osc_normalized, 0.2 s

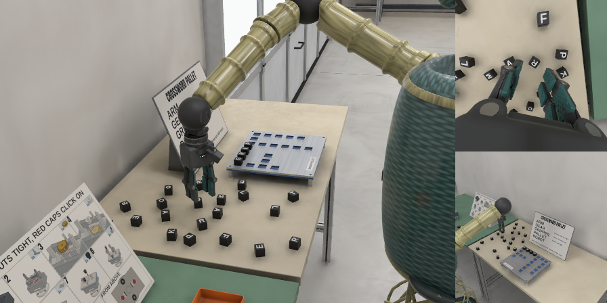R 667 141 119, 0 0 -100, 41 91 0, 42. Base. Camera -72 1139 833, 49 -76 -43, -85 -52 -4

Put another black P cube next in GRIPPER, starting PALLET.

[-0.055, 0.264, -0.120, -0.002, 0.002, 0.174, 0.25, 0.000, 0.000, 0.000]
